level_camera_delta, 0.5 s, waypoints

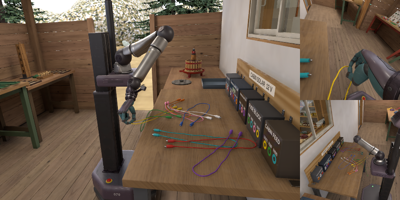R -126 479 1038, 24 94 -24, -71 0 -71, 0, tips 18 40 106, 19 54 107, 6 44 63, -10 42 57, -22 41 52. Base. Camera 1309, -2 32 95, 100 5 0

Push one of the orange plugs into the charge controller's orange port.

R615488425500449500500t500504498i500497499m500500500r500500500l501500500 B500500500
